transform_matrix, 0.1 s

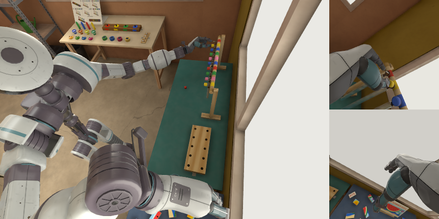R 705 -264 748, 1 0 -100, 100 0 1, 119, tips 21 -14 152, 30 130 154, 6 130 155. L 641 906 329, 100 -1 1, -1 -100 0, 18, tips 21 -30 153, 23 -84 155, 9 -54 92. Base. Camera 717 -314 1253, -24 50 -83, 96 25 -13
right matrix: -0.001 1.000 0.008 0.705 1.000 0.001 0.000 -0.264 0.000 0.008 -1.000 0.748; gripper: 0.119; thumb: 0.021 -0.014 0.152; index: 0.030 0.130 0.154; middle: 0.006 0.130 0.155
left matrix: -0.005 -0.015 1.000 0.641 -0.001 -1.000 -0.015 0.906 1.000 -0.001 0.005 0.329; gripper: 0.018; thumb: 0.021 -0.030 0.153; index: 0.023 -0.084 0.155; middle: 0.009 -0.054 0.092
base: 0.000 0.000 0.000

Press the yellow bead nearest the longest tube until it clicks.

right matrix: -0.001 1.000 0.003 0.710 1.000 0.001 0.000 -0.264 0.000 0.003 -1.000 0.745
left matrix: 0.001 0.007 1.000 0.639 -0.002 -1.000 0.007 0.906 1.000 -0.002 -0.001 0.328; gripper: 0.017; thumb: 0.021 -0.033 0.153; index: 0.023 -0.084 0.154
base: 0.001 0.000 -0.003
